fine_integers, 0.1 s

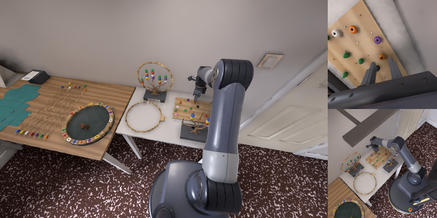R 620 49 69, 0 0 -100, 97 -26 0, 32. Base. Camera 14 168 714, 58 12 -81, 20 -98 0
61993,4944,6894,24903,19147,-97,3211,0,0,0

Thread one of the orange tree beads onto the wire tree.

61980,4971,5863,24901,19144,-72,3211,-3,-6,-4
